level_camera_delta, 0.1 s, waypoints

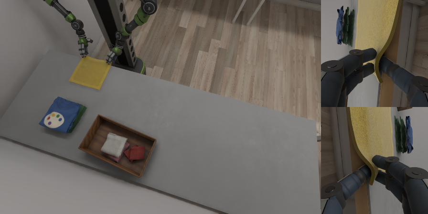R -634 1039 832, 8 29 -95, -8 -95 -29, 0, tips 0 -8 147, 12 5 147, -12 4 148. L -419 1039 768, -58 29 -76, 9 95 29, 0, tips 0 12 147, 12 -6 147, -12 -5 148. Base. Camera 1835, 1 94 34, 100 -1 0

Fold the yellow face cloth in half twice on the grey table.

R499498500501501500501t500513495i500492497m500491496 L501499500500500500499t500480490i500514493m500517492 B500500500
